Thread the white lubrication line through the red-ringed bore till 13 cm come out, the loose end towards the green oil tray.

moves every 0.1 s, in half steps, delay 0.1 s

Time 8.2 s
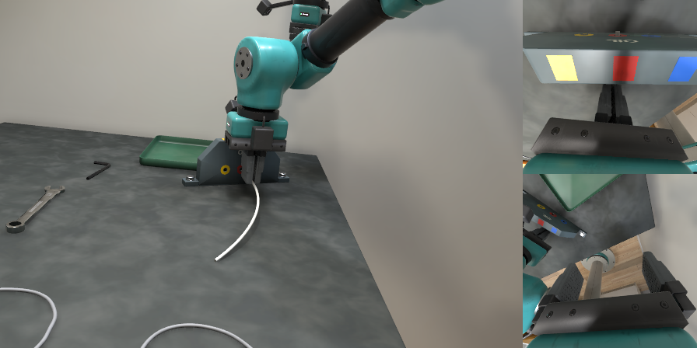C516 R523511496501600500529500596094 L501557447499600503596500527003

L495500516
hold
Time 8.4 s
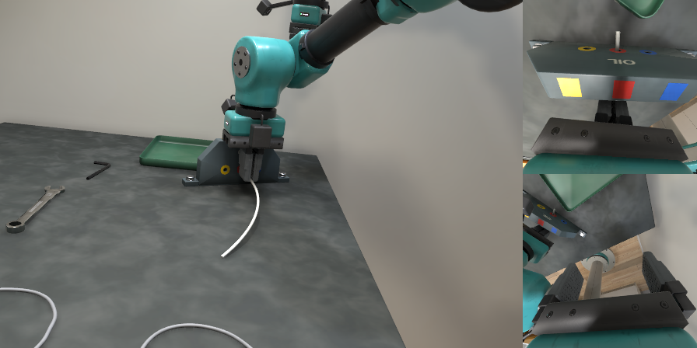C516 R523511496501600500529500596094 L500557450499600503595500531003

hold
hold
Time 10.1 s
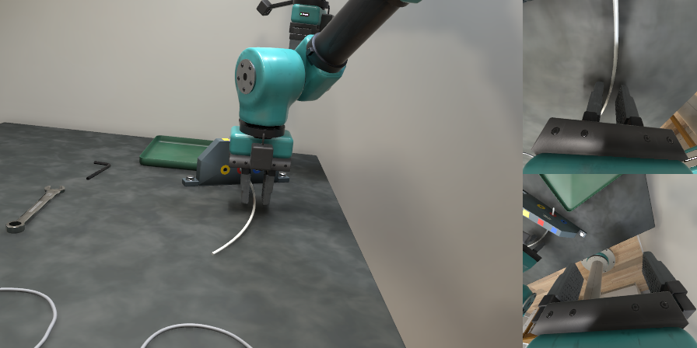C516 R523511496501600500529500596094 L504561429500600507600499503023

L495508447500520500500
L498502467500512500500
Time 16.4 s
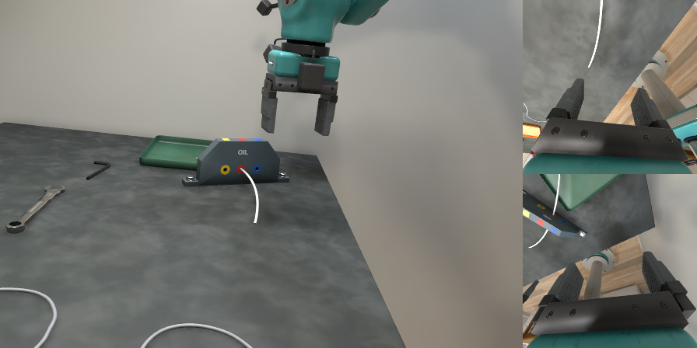C516 R523511496501600500529500596094 L516529425500600500597500524075

done
